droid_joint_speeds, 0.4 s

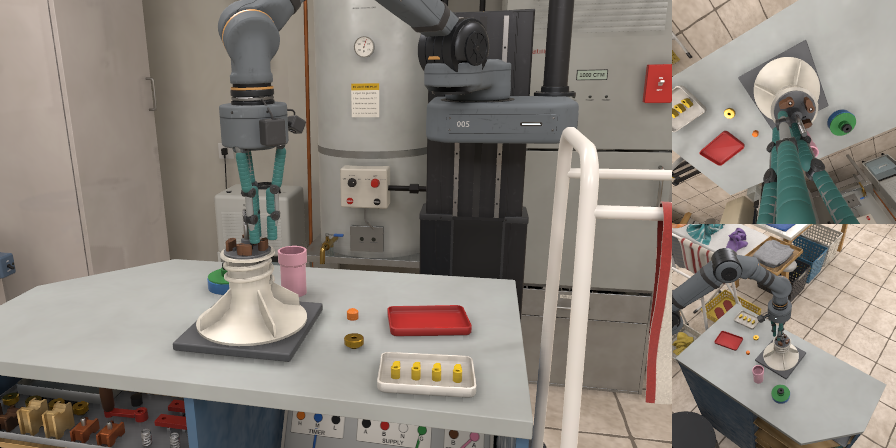R joints 17 22 49 84 -14 54 -69, 549 -318 171, 0 0 -100, 28 -96 0, 19. Torso joints 882. Camera 1385 13 436, -93 -23 -28, -24 97 -2

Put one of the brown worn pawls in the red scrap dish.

[-0.01, 0.01, 0.04, 0.01, 0.02, -0.05, 0.02, 0.85, 0.000]
